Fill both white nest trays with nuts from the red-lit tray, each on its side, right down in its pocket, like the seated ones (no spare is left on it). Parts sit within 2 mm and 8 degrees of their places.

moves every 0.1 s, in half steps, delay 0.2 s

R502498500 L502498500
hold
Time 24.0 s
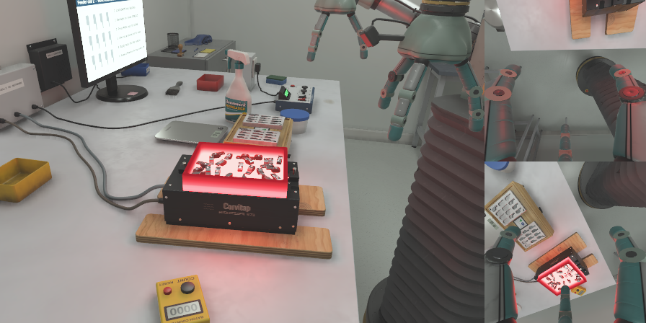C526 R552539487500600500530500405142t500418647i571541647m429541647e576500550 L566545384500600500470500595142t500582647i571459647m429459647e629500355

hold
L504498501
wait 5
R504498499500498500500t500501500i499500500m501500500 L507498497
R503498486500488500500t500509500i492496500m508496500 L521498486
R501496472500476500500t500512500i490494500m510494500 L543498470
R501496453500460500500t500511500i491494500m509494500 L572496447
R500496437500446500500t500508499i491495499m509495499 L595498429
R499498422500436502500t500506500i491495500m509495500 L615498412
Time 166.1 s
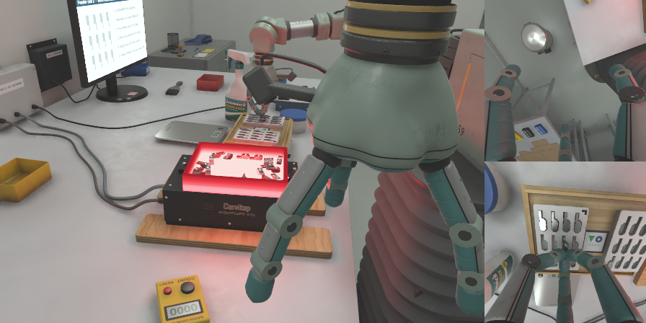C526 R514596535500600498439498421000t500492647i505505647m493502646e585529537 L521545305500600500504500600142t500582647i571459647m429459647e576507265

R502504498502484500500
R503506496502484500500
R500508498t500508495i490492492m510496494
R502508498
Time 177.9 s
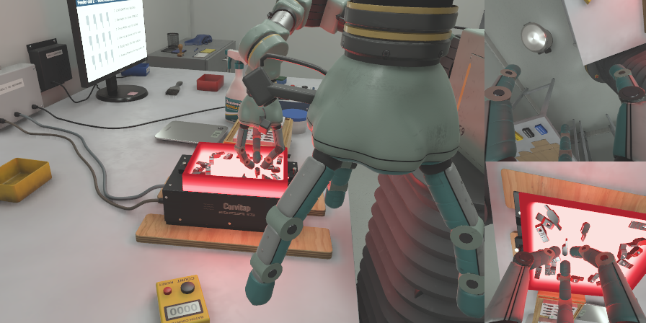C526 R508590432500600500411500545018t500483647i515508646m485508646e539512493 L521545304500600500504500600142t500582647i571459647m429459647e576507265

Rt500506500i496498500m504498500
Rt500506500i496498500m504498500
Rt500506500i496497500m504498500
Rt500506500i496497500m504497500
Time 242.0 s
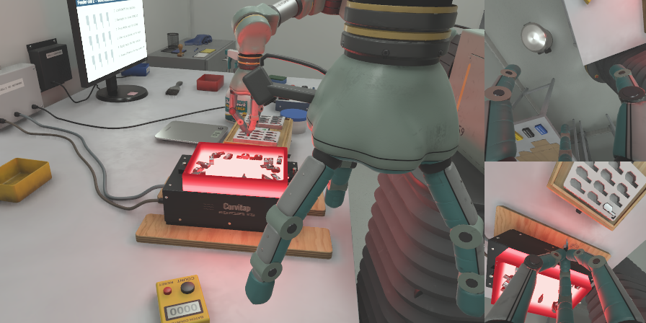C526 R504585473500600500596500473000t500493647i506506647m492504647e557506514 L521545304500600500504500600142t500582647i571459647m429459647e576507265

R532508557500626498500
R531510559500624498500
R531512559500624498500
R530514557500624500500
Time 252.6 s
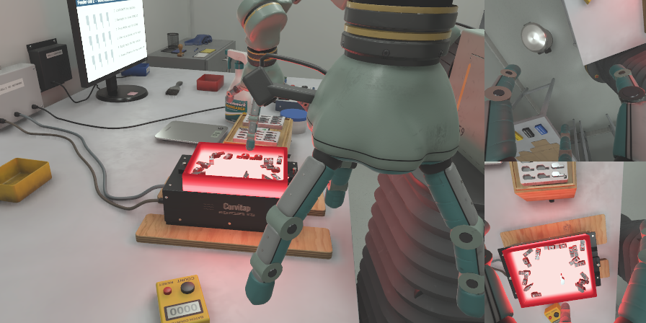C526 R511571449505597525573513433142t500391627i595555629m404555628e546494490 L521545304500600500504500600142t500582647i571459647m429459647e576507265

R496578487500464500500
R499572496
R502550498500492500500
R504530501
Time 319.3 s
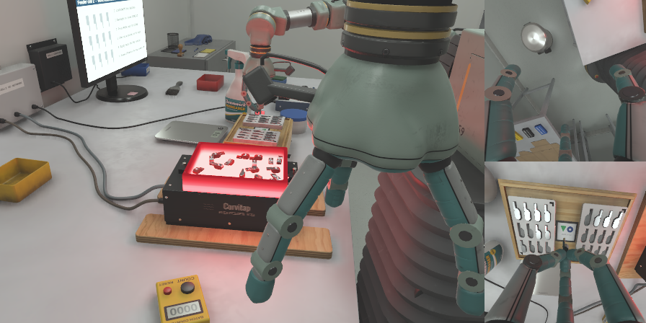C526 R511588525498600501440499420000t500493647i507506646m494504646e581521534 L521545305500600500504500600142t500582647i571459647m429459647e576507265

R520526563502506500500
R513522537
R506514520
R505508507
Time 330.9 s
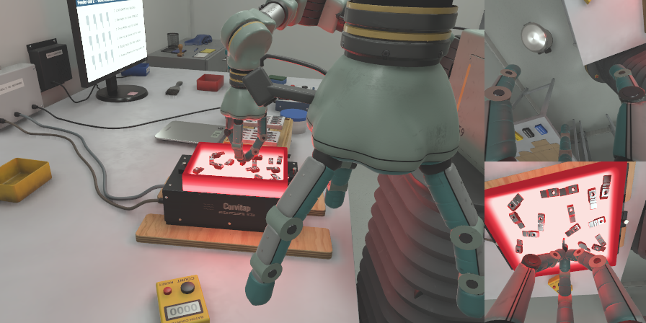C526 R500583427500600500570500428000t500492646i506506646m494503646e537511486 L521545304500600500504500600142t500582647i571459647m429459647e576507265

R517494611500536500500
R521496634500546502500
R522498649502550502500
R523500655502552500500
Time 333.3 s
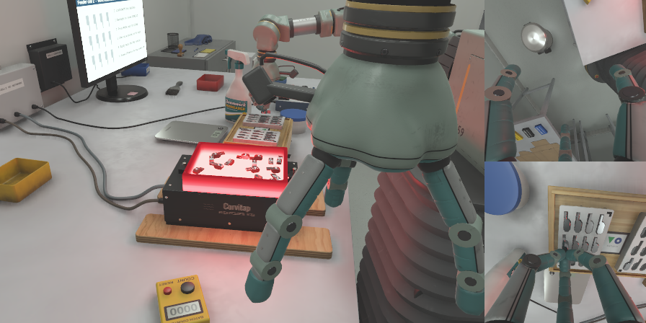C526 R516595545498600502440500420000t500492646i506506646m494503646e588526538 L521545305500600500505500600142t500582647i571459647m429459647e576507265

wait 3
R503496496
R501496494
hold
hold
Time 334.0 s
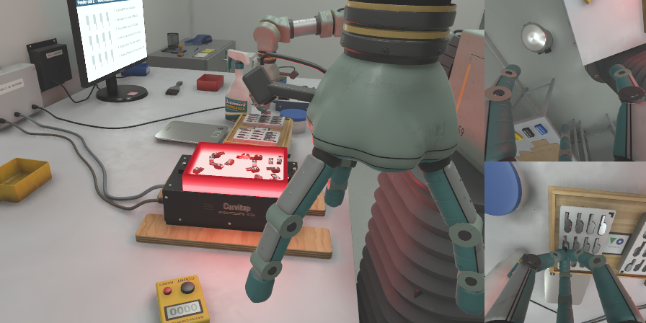C526 R516596545498600502440500420000t500492646i506506646m494503646e588527538 L521545305500600500505500600142t500582647i571459647m429459647e576507266

R502496498
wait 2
R502500500
R502504498500500498500
R502508498
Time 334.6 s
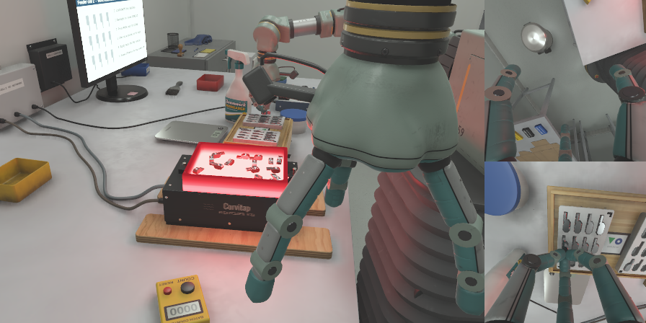C526 R516596544498600502440500420000t500492646i506506646m494503646e588527538 L521545305500600500504500600142t500582647i571459647m429459647e576507265

R502508498
R502508498
R502508498
R502506498
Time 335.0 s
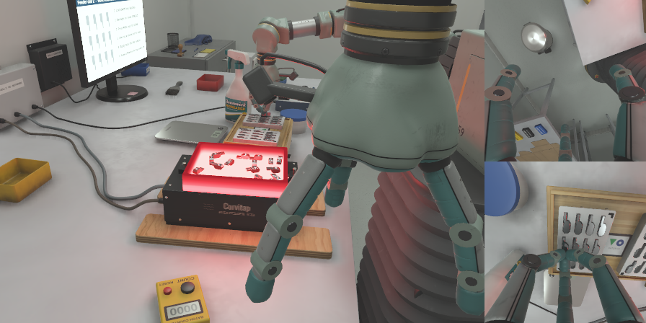C526 R516597545499600502440501420000t500492646i506506646m494503646e587527538 L521545305500600500504500600142t500582647i571459647m429459647e576507265

hold
hold
hold
hold
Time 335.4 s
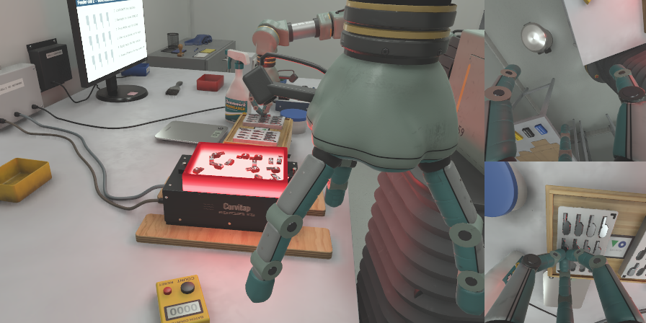C526 R516599544499600502440501420000t500492646i506506646m494503646e587528538 L521545305500600500505500600142t500582647i571459647m429459647e576507265

Rt500507497i492493495m508496496
Rt500502498i498497497m502499498
Rt500496500i504500500m496503500
Rt500494500i506502500m494504501
Ri505502501
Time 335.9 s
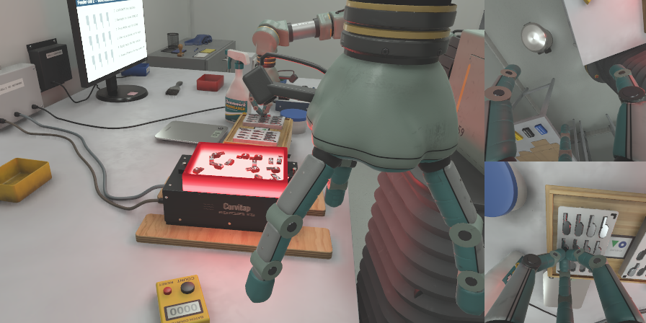C526 R516599544499600502440501420000t500492646i507505646m493503646e587528538 L521545305500600500504500600142t500582647i571459647m429459647e576507265

hold
Rm499501500
hold
Rt500497500i503502500m497502500
R502492500
R502486498
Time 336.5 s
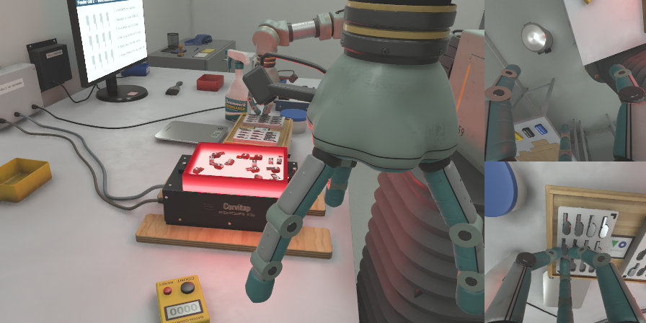C526 R516599544499600502440501420011t500486647i512507647m488507647e587528538 L521545305500600500504500600142t500582647i571459647m429459647e576507265

R502474498
R501466484500480500500
R500458457500444498500
R497458430500410498500
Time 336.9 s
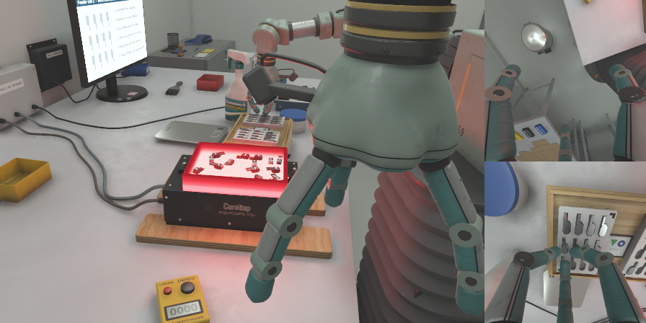C526 R516597545499600502440501420018t500483647i514509647m485508647e587527538 L521545305500600500504500600142t500582647i571459647m429459647e576507265

R497464414500388498500
R498472408500380498500
R498478406500378498500
R498482406500376498500
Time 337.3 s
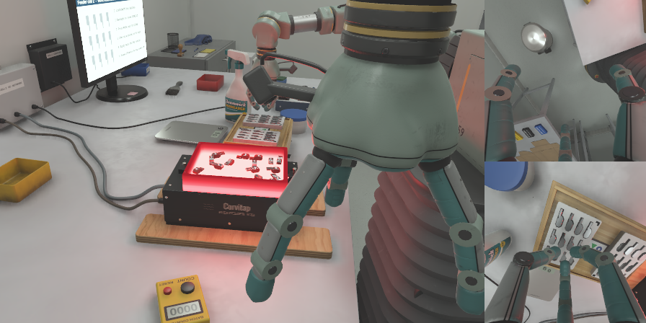C526 R516591536499600502476501403018t500483647i515509647m485508647e587524537 L521545305500600500504500600142t500582647i571459647m429459647e576507266

R498484408500376498500
R498486408500376498500
R498488408500376498500
R498488408500376498500
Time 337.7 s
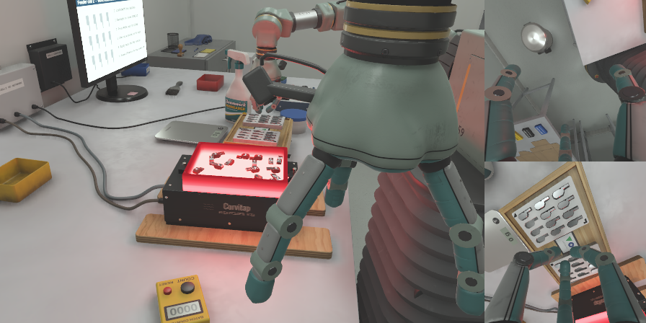C526 R515588521499600502544502410018t500483647i515509647m485508647e584521536 L521545305500600500504500600142t500582647i571459647m429459647e576507266

R498488408500376498500
R498490408500378498500
R498490408500378498500
R498492406500376498500
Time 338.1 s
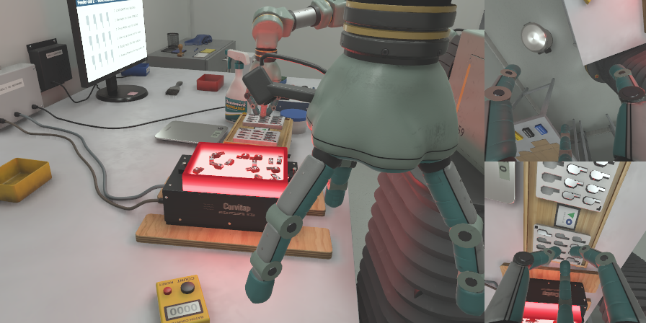C526 R514587506499600502591501459018t500483647i515509647m485508647e579518533 L521545305500600500505500600142t500582647i571459647m429459647e576507266

R500492406498376498500
R500492408498376498500e451472460
R499492410498376498500
R498492408500376500500
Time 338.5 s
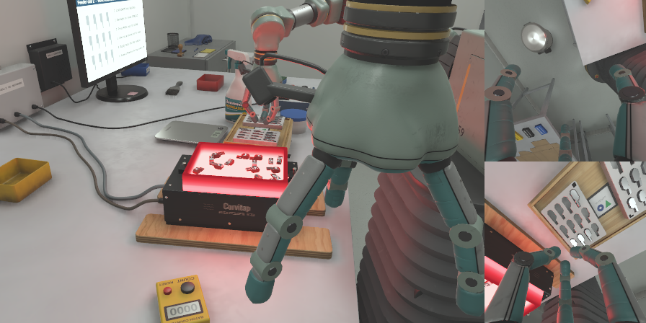C526 R513586490499600502596500528018t500483647i515509647m485508647e572515528 L521545305500600500504500600142t500582647i571459647m429459647e576507265

R498494408500376500500
R498494408500378500500
R498494408498378498500
R498494408498376498500
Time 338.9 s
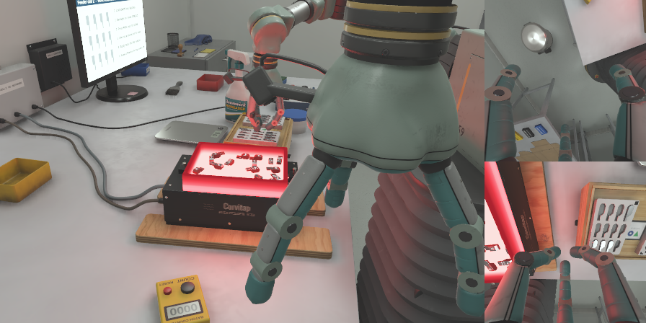C526 R512585476499600501556499583018t500483647i515509647m485508647e564510521 L521545305500600500504500600142t500582647i571459647m429459647e576507265

R498494408498376498500
R497496410498376500500
R497496410498376500500
R497496410500376500500e453484430
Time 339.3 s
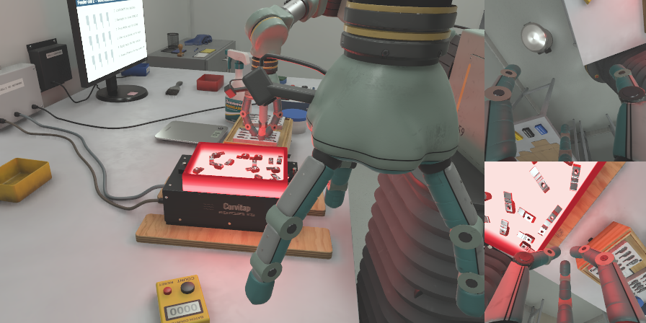C526 R511584460500600501490499599018t500483647i515509647m485508647e555507512 L521545304500600500504500600142t500582647i571459647m429459647e576507265

R500498408500376500500e453484426
R500498408500376500500
R497498410498376500500
R498500414498384500500
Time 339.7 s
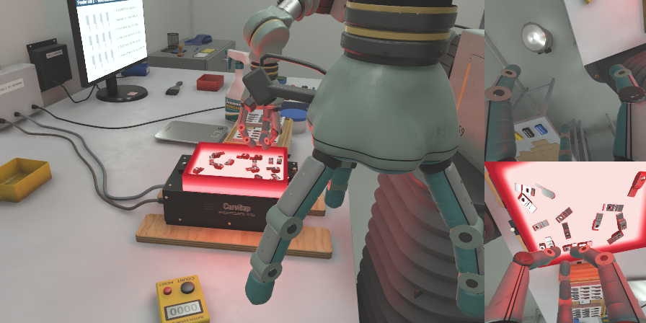C526 R510584445500600501428499570018t500483647i515509647m485508647e548505501 L521545304500600500504500600142t500582647i571459647m429459647e576507265

R499500422498394500500
R500502437498412500500
R499502451500430500500
R501504465500450500500
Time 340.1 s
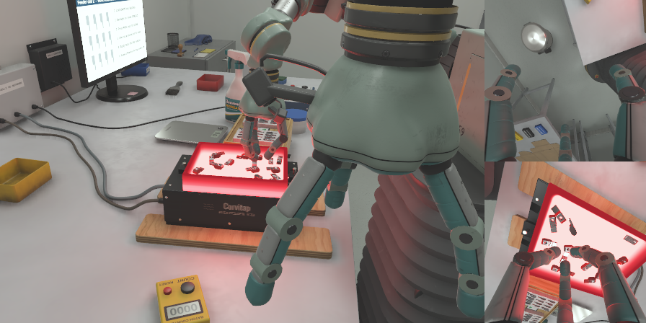C526 R509584431500600500401500511018t500483647i515509647m485508647e541504490 L521545304500600500504500600142t500582647i571459647m429459647e576507265

R500504480500468500500
R502502490
R503500496
hold
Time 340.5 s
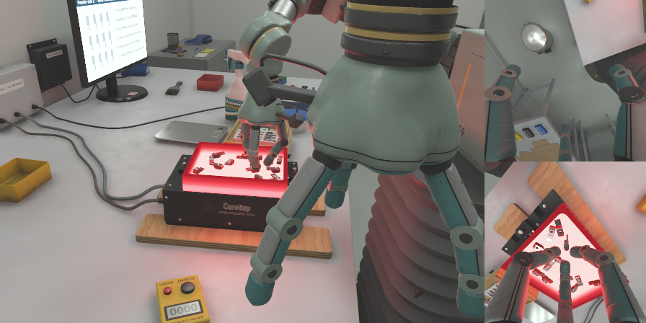C526 R509585424500600500403500477018t500483647i515509647m485508647e538504484 L521545304500600500504500600142t500582647i571459647m429459647e576507265

hold
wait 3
R503498507
hold
hold
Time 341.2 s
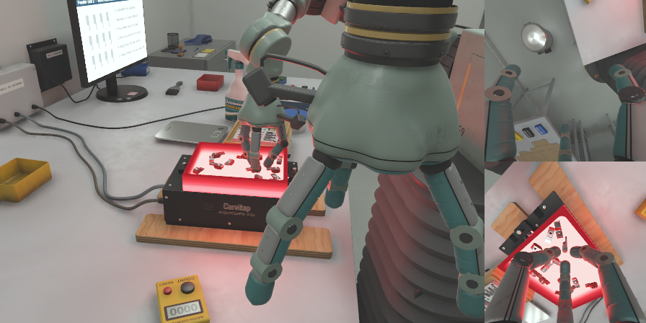C526 R509586423500600500403500475018t500483647i515509647m485508647e538504483 L521545304500600500505500600142t500582647i571459647m429459647e576507265

hold
R502498502
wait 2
R502510502500496500500
R502522502
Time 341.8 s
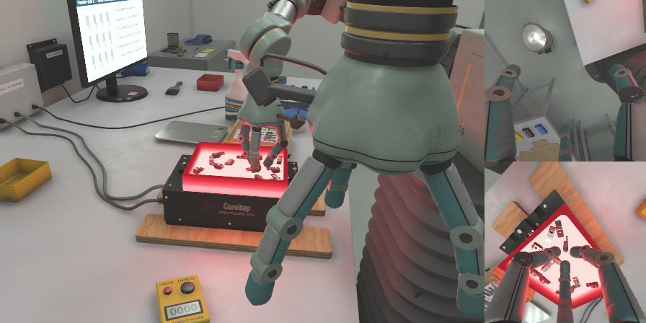C526 R509586424500600500403500475018t500483647i515509647m485508647e538504484 L521545304500600500504500600142t500582647i571459647m429459647e576507265

R502528502
R502526502
R502518500
R502510500t500504500i497498500m504498500
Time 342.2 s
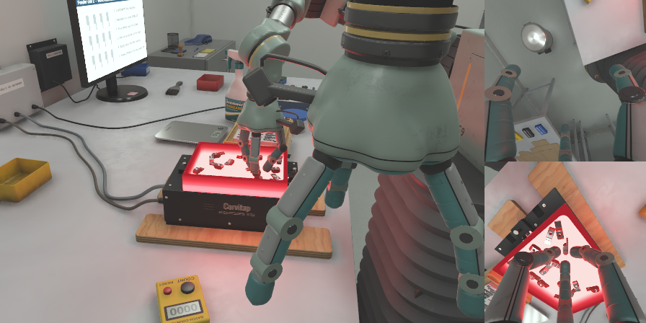C526 R509589424500600500404500473018t500483647i515509647m485508647e538506484 L521545304500600500504500600142t500582647i571459647m429459647e576507265

Rt500505500i496497500m505497500
R504500503t500505500i496497500
Rt500505500i496497500m505497500
Rt500505500i495497500m505497500
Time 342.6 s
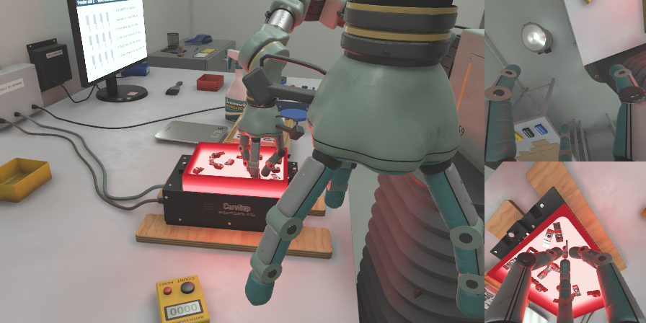C526 R509591424500600500404500473011t500487647i512507647m488507647e537507484 L521545304500600500504500600142t500582647i571459647m429459647e576507265

Rt500505500m505497500
Rt500505500i499500500m500500499
Rt500502499i496498498m504498498
Rt500507496i490494494m511494494
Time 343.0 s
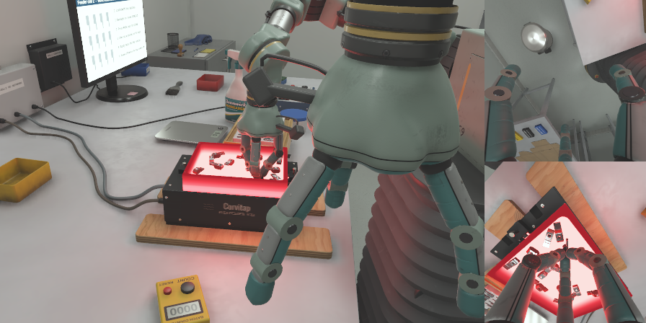C526 R509591424500600500404500473002t500492647i509505647m492505648e537507484 L521545304500600500504500600142t500582647i571459647m429459647e576507265

Rt500507496i489493494m512493494
Rt500508495i488492493m512493493
Rt500509495i487492492m512493493
Rt500510495i486491492m513492492
Rt500511494i485491490m514492491
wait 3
R502492502
R502484502
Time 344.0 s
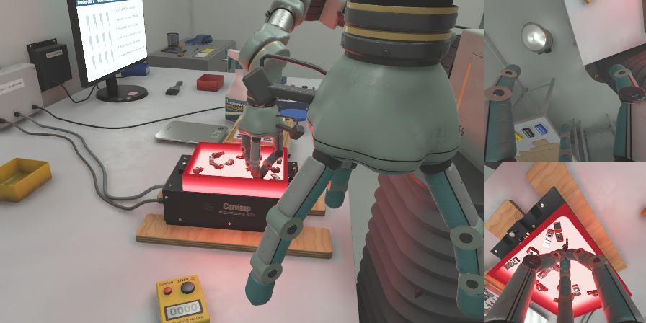C526 R509591424500600500404500473000t500492647i507505647m494503647e537507484 L521545304500600500504500600142t500582647i571459647m429459647e576507265

R502470502
R502462500
R504462501
R504468501
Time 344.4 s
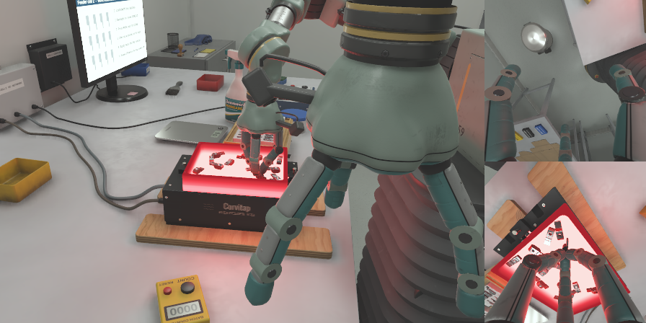C526 R509588424500600500404500473000t500492647i507506647m494503647e537506484 L521545304500600500504500600142t500582647i571459647m429459647e576507265

R502476502
R502484502
hold
hold
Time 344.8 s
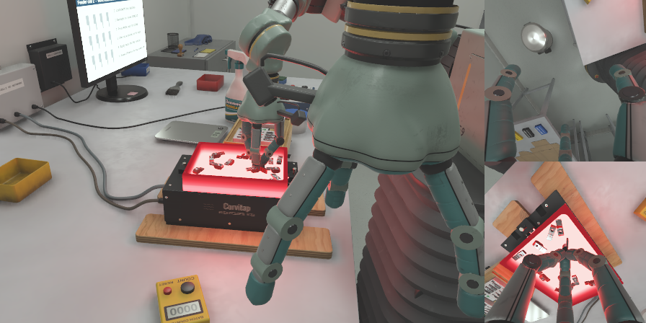C526 R509584424500600500404500473000t500492647i507506647m494503647e539503484 L521545304500600500504500600142t500582647i571459647m429459647e576507265

hold
R504478509500512500500
R504462519500530502500
R506450534500558502500
R508452544500582500500
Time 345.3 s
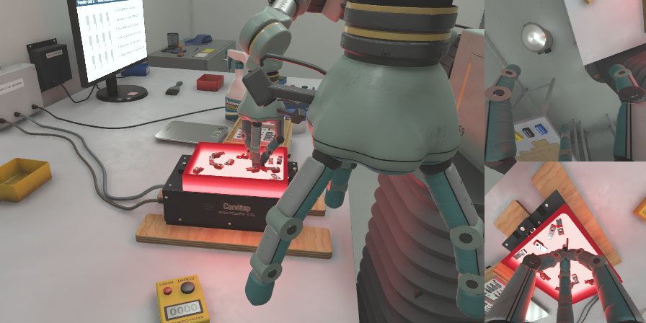C526 R509583424500600500403500474000t500492647i507506647m494503647e539503484 L521545304500600500504500600142t500582647i571459647m429459647e576507265

R510460555498602500500
R508466563500614500500e532484545
R509474567500622500500e534488547
R509478567500624500500
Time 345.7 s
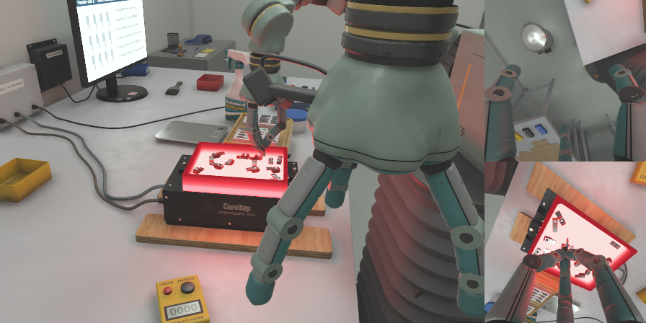C526 R510575430500600500401500514000t500492647i507506647m494503647e543499490 L521545304500600500504500600142t500582647i571459647m429459647e576507265

R510482565500626500500
R510484565500626500500
R509488567500626500500
R509492569500626500500
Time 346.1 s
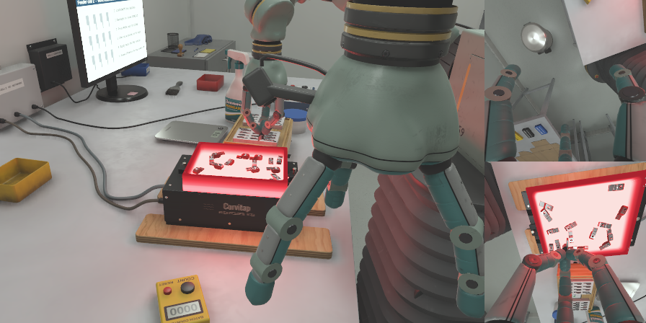C526 R511572440500600500432500573000t500492647i507505647m494503647e549497498 L521545304500600500505500600142t500582647i571459647m429459647e576507265

R509494567502626500500
R511494567502626500500
R512496565500624500500e533506541
R509498567500624502500
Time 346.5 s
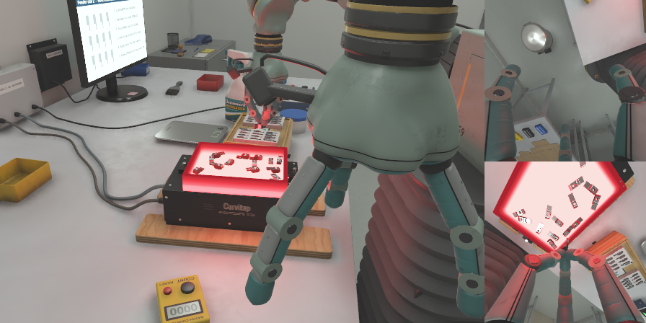C526 R512570451500600500496500600000t500492647i507505647m494503647e555498506 L521545304500600500504500600142t500582647i571459647m429459647e576507265

R509500567500626502500
R509502567500626500500
R510504565500626500500
R510506565500626500500
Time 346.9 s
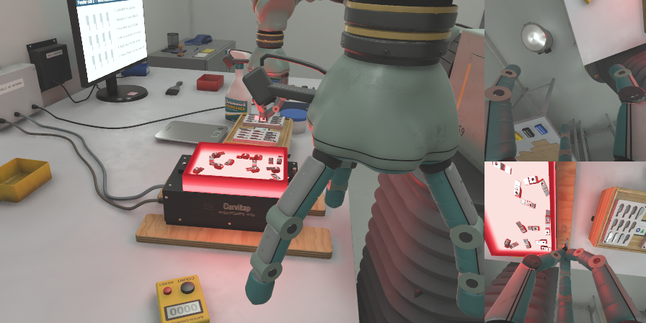C526 R513570462500600500562500579000t500492647i507505647m494503647e561499513 L521545304500600500504500600142t500582647i571459647m429459647e576507265

R510506565502626500500
R509508567502626500500e530518532
R509510567500626500500e531518530
R509512567500626502500
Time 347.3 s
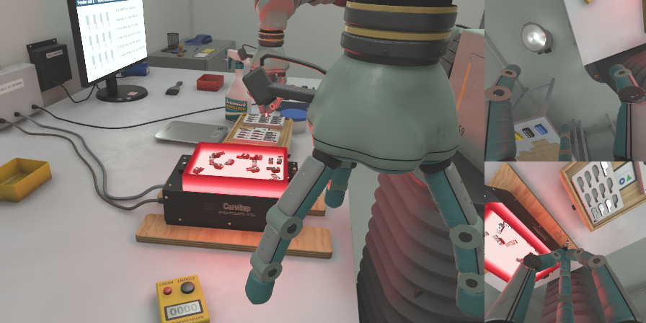C526 R515571472500600500598500519000t500492647i507505647m494503647e567503520 L521545305500600500504500600142t500582647i571459647m429459647e576507265

R510514565500626502500
R510514565500624500500
R510518565500624500500
R510522565500626500500
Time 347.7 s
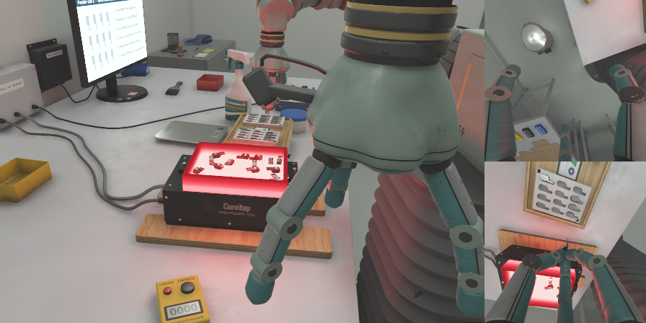C526 R516574483500600500587501451000t500492647i507505647m494503647e573506525 L521545305500600500504500600142t500582647i571459647m429459647e576507265

R510526565502626500500
R510530565502626500500e526530523
R510536565500626502500e524530521
R510544565500624502500
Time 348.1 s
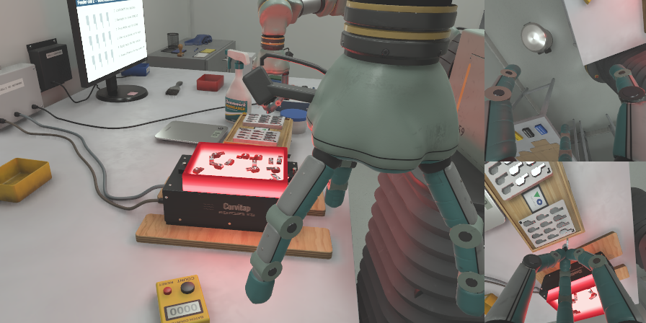C526 R517577494500600500534500406000t500492647i507505647m494503647e578512530 L521545305500600500504500600142t500582647i571459647m429459647e576507265

R509552559500614502500
R508558553500598500500
R507558538500574500500
R505556525500550500500
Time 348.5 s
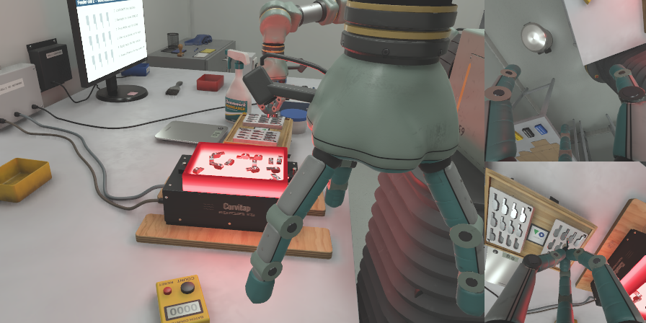C526 R519584504500600500467500406000t500492647i507505647m494503647e582518534 L521545305500600500504500600142t500582647i571459647m429459647e576507265

R504542513502528502500
R503528505
hold
R502504500500502500500
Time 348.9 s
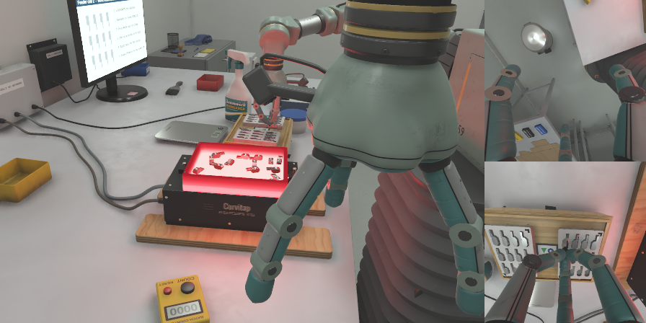C526 R519594510500600501437500423000t500492647i507505647m494503647e584523536 L521545305500600500504500600142t500582647i571459647m429459647e576507265

hold
hold
hold
hold
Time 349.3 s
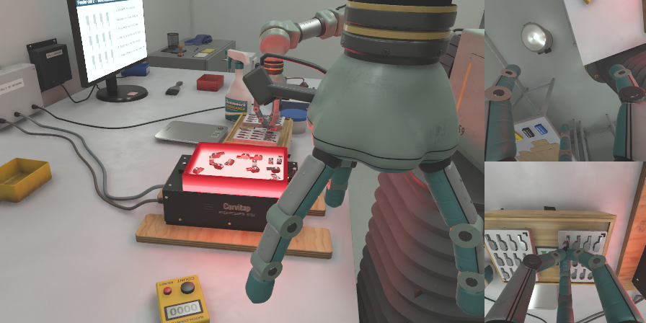C526 R519596510499600501435500424000t500492647i507505647m494503647e584524536 L521545305500600500504500600142t500582647i571459647m429459647e576507265

hold
R503496496
hold
hold
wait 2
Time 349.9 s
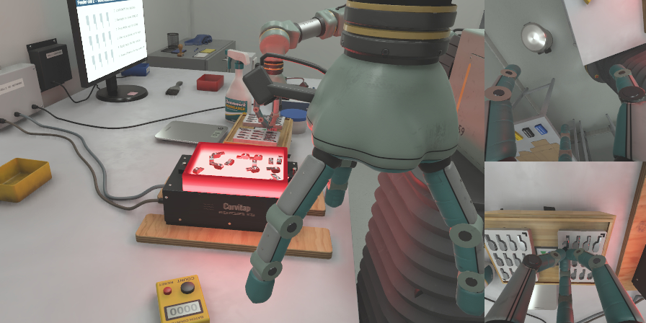C526 R519596509500600501435500424000t500492647i507505647m494503647e584524536 L521545305500600500504500600142t500582647i571459647m429459647e576507265

R502500500
R502504500
R502508500
R502508500
R502510498
R502508498
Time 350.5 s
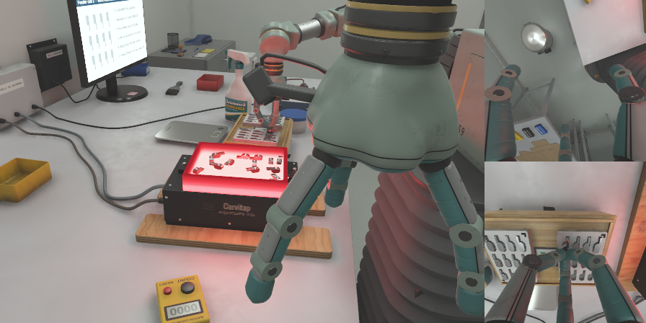C526 R519597509500600501435500424000t500492647i507505647m494503647e584524536 L521545305500600500504500600142t500582647i571459647m429459647e576507265

R502506498
R502504500
hold
hold
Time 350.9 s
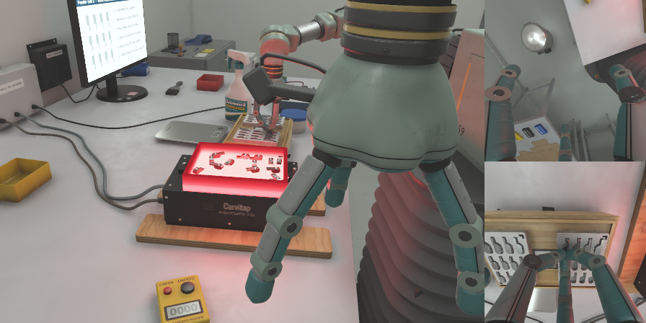C526 R519598509500600501435500424000t500492647i507505647m494503647e583525536 L521545305500600500504500600142t500582647i571459647m429459647e576507265

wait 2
Rt500510495i487491492m513493492
Rt500503497i494495495m505497496
Rt500496499i502500498m497502499
Rt500494500i505502500m494504500
Rt500494501i506502501
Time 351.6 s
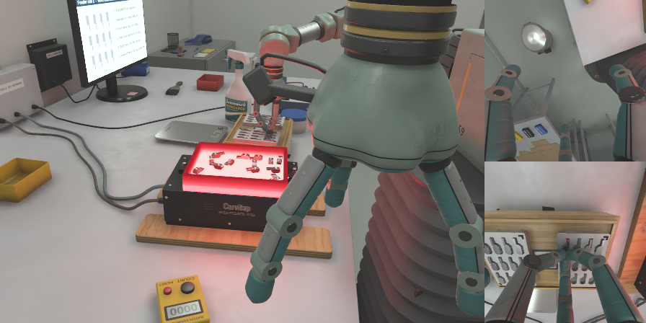C526 R519599510500600501435500424000t500492647i507505647m494503646e583525536 L521545305500600500504500600142t500582647i571459647m429459647e576507265

Ri504502501
R502496498t500496500i504502500m495503500
R502492498i503502500
R502484498
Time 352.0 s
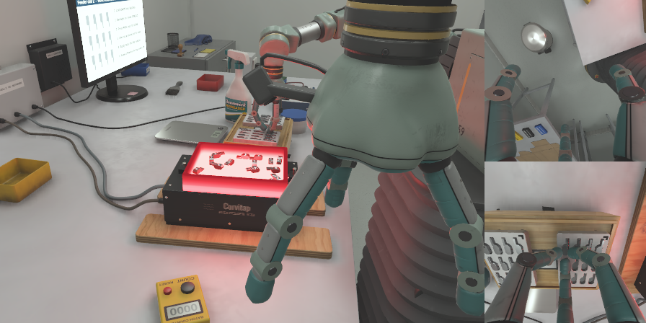C526 R519599510500600501435500424011t500486647i512507647m489507646e583525536 L521545305500600500504500600142t500582647i571459647m429459647e576507265

R502474500
R496460481498484498500
R482442446495456493500
R469436406492428488500e422446450
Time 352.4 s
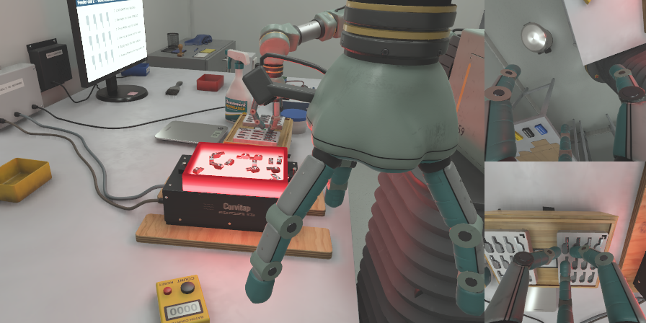C526 R519597509500600501435500424018t500483646i514508647m485509646e584525536 L521545305500600500504500600142t500582647i571459647m429459647e576507265

R460442380491406486500
R455454365487396485500
R454466359482392486500
R455474357478390488500
